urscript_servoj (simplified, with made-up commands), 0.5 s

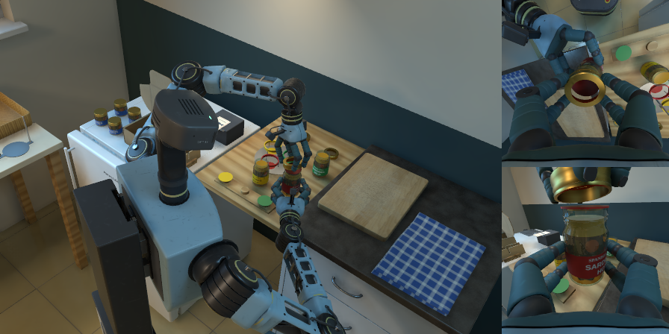R joints 45 30 -75 111 -28 -20 168, 481 120 164, 57 82 0, 82 -57 0, 50, tips 18 -32 130, 19 34 131, -19 34 131, -19 -32 131. L joints 121 40 -105 95 -61 84 145, 483 130 254, 1 -19 -98, -6 98 -19, 43, tips 19 29 131, 19 -30 131, -19 -30 131, -19 29 131. Torso joints 706. Base. Camera -224 -750 1158, 41 65 -64, 86 -50 5
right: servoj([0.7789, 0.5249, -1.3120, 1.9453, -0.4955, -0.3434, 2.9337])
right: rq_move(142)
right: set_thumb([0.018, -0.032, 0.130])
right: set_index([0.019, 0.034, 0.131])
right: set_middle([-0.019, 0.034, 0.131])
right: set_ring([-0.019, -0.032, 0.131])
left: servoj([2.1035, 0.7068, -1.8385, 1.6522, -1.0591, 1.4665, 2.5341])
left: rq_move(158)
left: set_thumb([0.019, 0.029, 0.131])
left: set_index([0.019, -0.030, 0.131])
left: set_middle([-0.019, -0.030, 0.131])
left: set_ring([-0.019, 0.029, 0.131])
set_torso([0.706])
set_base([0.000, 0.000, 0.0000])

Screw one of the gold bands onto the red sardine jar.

right: servoj([0.7795, 0.5258, -1.3121, 1.9470, -0.4951, -0.3440, 2.9335])
right: rq_move(175)
right: set_thumb([0.018, 0.008, 0.111])
right: set_index([0.019, -0.024, 0.093])
right: set_middle([-0.019, -0.024, 0.094])
right: set_ring([-0.019, 0.023, 0.095])
left: servoj([2.0899, 0.6870, -1.8451, 1.6486, -1.0696, 1.4527, 2.5437])
left: rq_move(191)
left: set_thumb([0.019, 0.018, 0.128])
left: set_index([0.019, -0.012, 0.127])
left: set_middle([-0.019, -0.012, 0.127])
left: set_ring([-0.019, 0.012, 0.126])
